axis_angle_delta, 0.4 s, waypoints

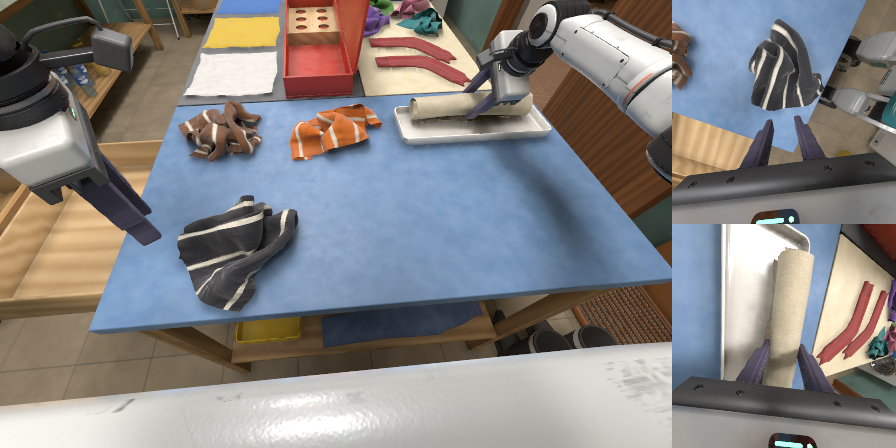R 752 -400 847, 52 1 -85, 85 1 52, 49. L 370 231 953, 0 0 -100, -87 -50 0, 39. Base. Head -5 56. Camera 141 -7 1254, 56 -5 -83, -9 -100 0

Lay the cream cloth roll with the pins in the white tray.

right position: -1.9 0.0 -1.1; rotation: -0.04 1.00 0.00 6.9; gripper: 4.6
left position: 0.0 0.0 0.0
